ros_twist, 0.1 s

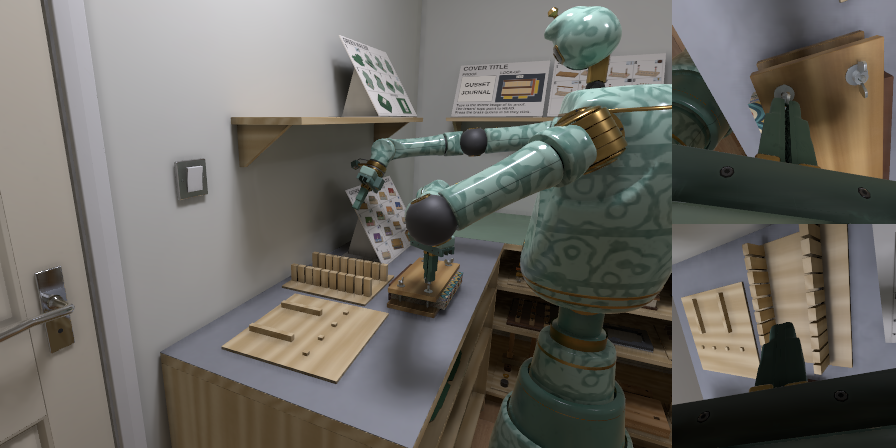R 660 -28 230, 23 50 -84, 14 -87 -48, 0. L 350 139 107, 1 -1 -100, 89 -45 2, 2. Base. Camera 42 1115 507, 50 -83 -25, -85 -52 0

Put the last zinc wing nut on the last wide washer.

right_twist: {linear: {x: 0.000, y: 0.000, z: 0.000}, angular: {x: 0.00, y: 0.00, z: 0.00}}
right_gripper: {position: 0.000}
left_twist: {linear: {x: 0.005, y: 0.001, z: -0.011}, angular: {x: 0.00, y: 0.00, z: 0.00}}
left_gripper: {position: 0.000}
cmd_vel: {linear: {x: 0.000, y: 0.000}, angular: {z: 0.00}}
